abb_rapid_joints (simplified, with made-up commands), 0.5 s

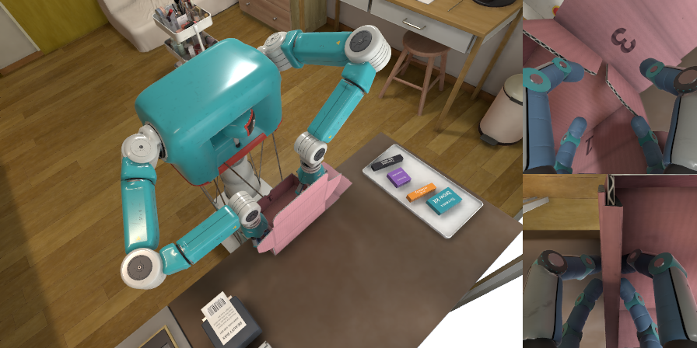R joints 66 49 -70 125 74 -85 44, 348 -148 788, 0 6 -100, 73 68 4, 19, tips 0 -17 120, 16 0 120, 0 16 120, -17 0 120. L joints 111 37 -108 114 100 -56 -1, 370 76 838, 1 0 -100, 5 100 0, 73, tips 0 43 123, 39 0 122, 0 -43 123, -40 0 122. Torso joints 362. Base. Camera 741 -309 1739, -49 28 -82, 66 74 -14
T_ROB_R: MoveAbsJ [65.5,49.3,-70.3,124.6,73.8,-85.5,44.3], v10, fine, tool0;
T_ROB_R: g_MoveTo 19.4;
T_ROB_R: Set_thumb [0.0,-16.9,120.0];
T_ROB_R: Set_index [15.7,0.0,120.0];
T_ROB_R: Set_middle [0.0,15.9,119.8];
T_ROB_R: Set_ring [-16.8,0.0,119.8];
T_ROB_L: MoveAbsJ [111.3,36.8,-107.5,114.3,100.1,-55.7,-0.9], v10, fine, tool0;
T_ROB_L: g_MoveTo 73.3;
T_ROB_L: Set_thumb [0.0,43.3,123.4];
T_ROB_L: Set_index [38.7,0.0,122.2];
T_ROB_L: Set_middle [0.0,-43.4,123.3];
T_ROB_L: Set_ring [-40.0,0.0,122.4];
Set_torso [362.5];
Set_base [0.0,0.0,0.0];

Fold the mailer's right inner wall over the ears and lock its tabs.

T_ROB_R: MoveAbsJ [65.6,49.3,-70.3,124.5,73.9,-85.5,44.2], v10, fine, tool0;
T_ROB_R: g_MoveTo 18.1;
T_ROB_R: Set_thumb [0.0,-16.4,119.7];
T_ROB_R: Set_index [13.9,0.0,119.8];
T_ROB_R: Set_middle [0.0,15.6,119.3];
T_ROB_R: Set_ring [-14.8,0.0,119.0];
T_ROB_L: MoveAbsJ [110.6,36.6,-107.7,113.8,100.6,-55.7,-1.6], v10, fine, tool0;
T_ROB_L: g_MoveTo 73.8;
T_ROB_L: Set_thumb [0.0,43.6,123.4];
T_ROB_L: Set_index [52.4,0.0,123.3];
T_ROB_L: Set_middle [0.0,-43.9,123.3];
T_ROB_L: Set_ring [-47.2,0.0,123.8];
Set_base [0.2,0.0,0.0];
